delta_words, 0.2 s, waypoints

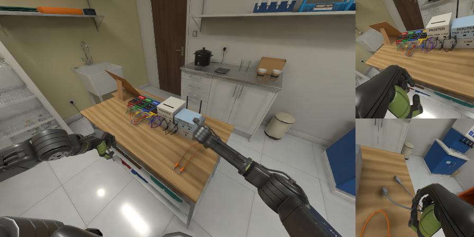R 188 563 426, -6 98 17, 95 1 30, 0, tips 18 36 106, 22 48 108, 7 45 64, -10 43 56, -22 42 52. L -272 431 306, 25 97 3, 17 -1 -99, 10, tips 17 -29 106, 18 -64 108, 7 -43 74, -10 -41 66, -21 -39 60. Base. Head 16 39. Camera 628, 0 63 78, 100 0 0

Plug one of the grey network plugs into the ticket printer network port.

R left 5 up 21 near 2 ccw 9 open 1t500505498i499496497m500500500r500500500l500500500 L right 0t500500500i500500500m500500500r500500500l501500499 B500500500
